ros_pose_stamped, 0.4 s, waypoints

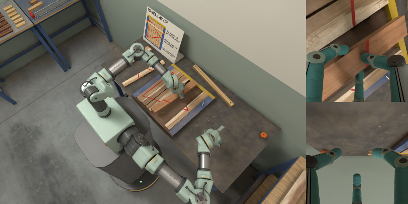R 481 -421 987, 68 0 -73, 37 87 34, 67, tips 0 -42 147, 36 21 147, -36 21 147. L 550 -32 937, 37 -2 -93, 93 1 37, 37, tips 0 17 140, 31 -7 145, -29 -10 145. Base. Camera -12 -516 2163, 26 40 -88, 75 -66 -8
right_pose: {position: {x: 0.4809, y: -0.4213, z: 0.9866}, orientation: {x: 0.241, y: 0.900, z: 0.096, w: 0.351}}
right_gripper: {position: 0.0674}
right_thumb: {thumb_x: 0.0000, thumb_y: -0.0418, thumb_z: 0.1467}
right_index: {index_x: 0.0360, index_y: 0.0210, index_z: 0.1469}
right_middle: {middle_x: -0.0361, middle_y: 0.0207, middle_z: 0.1468}
left_pose: {position: {x: 0.5496, y: -0.0320, z: 0.9368}, orientation: {x: 0.693, y: 0.696, z: 0.126, w: 0.139}}
left_gripper: {position: 0.0367}
left_thumb: {thumb_x: 0.0000, thumb_y: 0.0169, thumb_z: 0.1404}
left_index: {index_x: 0.0311, index_y: -0.0070, index_z: 0.1451}
left_middle: {middle_x: -0.0287, middle_y: -0.0096, middle_z: 0.1447}
base: {forward: 0.0000, left: 0.0000, turn_left: 0.000}

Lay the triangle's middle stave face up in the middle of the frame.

right_pose: {position: {x: 0.4803, y: -0.4210, z: 0.9869}, orientation: {x: 0.241, y: 0.899, z: 0.099, w: 0.351}}
right_gripper: {position: 0.0678}
right_thumb: {thumb_x: 0.0000, thumb_y: -0.0426, thumb_z: 0.1468}
right_index: {index_x: 0.0368, index_y: 0.0214, index_z: 0.1469}
right_middle: {middle_x: -0.0360, middle_y: 0.0205, middle_z: 0.1466}
left_pose: {position: {x: 0.5490, y: -0.0317, z: 0.9305}, orientation: {x: 0.694, y: 0.695, z: 0.131, w: 0.132}}
left_gripper: {position: 0.0218}
left_thumb: {thumb_x: 0.0000, thumb_y: 0.0163, thumb_z: 0.1405}
left_index: {index_x: 0.0050, index_y: -0.0028, index_z: 0.1356}
left_middle: {middle_x: -0.0054, middle_y: -0.0027, middle_z: 0.1356}
base: {forward: 0.0000, left: -0.0001, turn_left: -0.001}
